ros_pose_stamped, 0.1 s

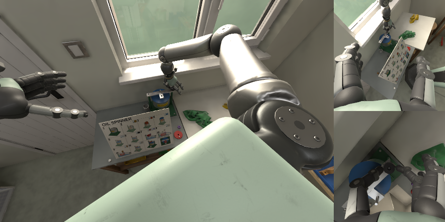R 613 -408 219, 11 -26 -96, -85 -52 5, 28, tips 0 -23 144, 23 78 145, 0 22 146, -23 78 145. L 456 86 586, 23 -78 -58, -97 -15 -18, 126, tips 0 76 145, 23 -74 147, 0 -74 147, -23 -74 147. Base. Camera 114 -39 840, 46 -30 -84, -54 -84 0
right_pose: {position: {x: 0.6130, y: -0.4085, z: 0.2186}, orientation: {x: 0.864, y: -0.482, z: 0.112, w: 0.089}}
right_gripper: {position: 0.0279}
right_thumb: {thumb_x: 0.0000, thumb_y: -0.0231, thumb_z: 0.1440}
right_index: {index_x: 0.0230, index_y: 0.0782, index_z: 0.1447}
right_middle: {middle_x: 0.0000, middle_y: 0.0225, middle_z: 0.1465}
right_ring: {ring_x: -0.0230, ring_y: 0.0780, ring_z: 0.1452}
left_pose: {position: {x: 0.4557, y: 0.0858, z: 0.5861}, orientation: {x: 0.648, y: -0.610, z: 0.392, w: 0.232}}
left_gripper: {position: 0.1261}
left_thumb: {thumb_x: 0.0000, thumb_y: 0.0757, thumb_z: 0.1449}
left_index: {index_x: 0.0230, index_y: -0.0741, index_z: 0.1465}
left_middle: {middle_x: 0.0000, middle_y: -0.0741, middle_z: 0.1465}
left_ring: {ring_x: -0.0230, ring_y: -0.0741, ring_z: 0.1465}
base: {forward: 0.0000, left: 0.0000, turn_left: 0.000}

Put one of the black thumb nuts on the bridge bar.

right_pose: {position: {x: 0.6124, y: -0.4098, z: 0.2172}, orientation: {x: 0.952, y: -0.273, z: 0.124, w: 0.058}}
right_gripper: {position: 0.0303}
right_thumb: {thumb_x: 0.0000, thumb_y: -0.0239, thumb_z: 0.1438}
right_index: {index_x: 0.0230, index_y: 0.0902, index_z: 0.1382}
right_middle: {middle_x: 0.0000, middle_y: 0.0240, middle_z: 0.1465}
right_ring: {ring_x: -0.0230, ring_y: 0.0890, ring_z: 0.1392}
left_pose: {position: {x: 0.4568, y: 0.0865, z: 0.5855}, orientation: {x: 0.649, y: -0.610, z: 0.392, w: 0.232}}
base: {forward: 0.0000, left: 0.0000, turn_left: -0.001}
